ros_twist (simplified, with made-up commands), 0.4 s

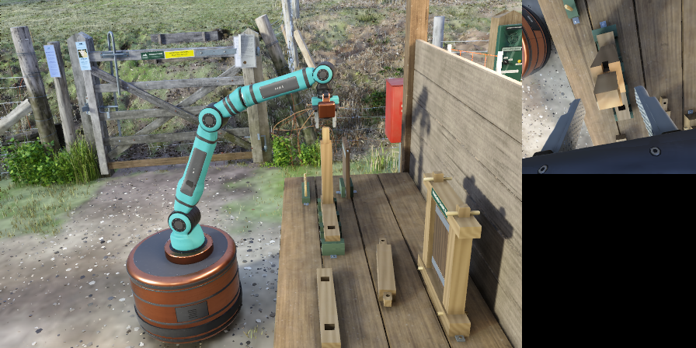R 790 190 449, 0 0 -100, 90 44 0, 61. Base. Camera 1536 -1554 1011, -49 78 -38, 86 50 -8

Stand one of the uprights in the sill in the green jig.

twist: {linear: {x: -0.002, y: 0.000, z: -0.090}, angular: {x: 0.00, y: 0.00, z: 0.00}}
gripper: {position: 0.061}
cmd_vel: {linear: {x: 0.000, y: 0.000}, angular: {z: 0.000}}
